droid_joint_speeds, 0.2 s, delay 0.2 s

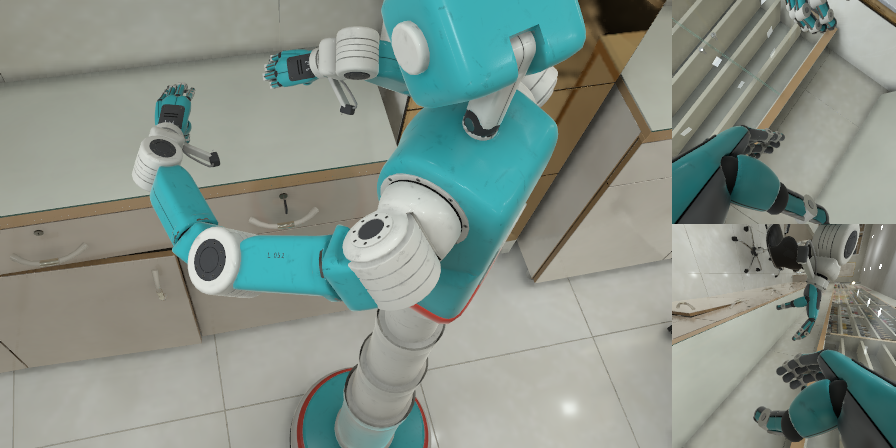R joints 23 30 -29 134 15 -92 -14, 338 -118 567, 41 -41 -82, 71 71 0, 34, tips 10 9 82, 14 53 83, 3 53 82, -8 53 80, -18 54 72. L joints 52 19 -54 57 112 -35 -71, 451 -4 516, 28 -49 -83, -41 72 -56, 63, tips 10 8 81, 14 -69 82, 3 -70 83, -8 -70 80, -19 -69 68. Torso joints 666. Camera -60 469 1368, 22 -45 -87, -84 -54 7

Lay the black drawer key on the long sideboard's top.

[0.04, 0.04, -0.04, 0.03, 0.02, -0.02, 0.06, 0.46, 0.000, 0.000, 0.000, 0.000, 0.000, 0.000, 0.000, 0.000, 0.000, 0.000, 0.000, 0.000, 0.000, 0.000, 0.000, -0.08, -0.05, 0.22, 0.04, -0.27, -0.09, 0.10, 0.00, 0.000, 0.000, 0.000, 0.000, 0.000, 0.000, 0.000, 0.000, 0.000, 0.000, 0.000, 0.000, 0.000, 0.000, 0.000, -0.095]
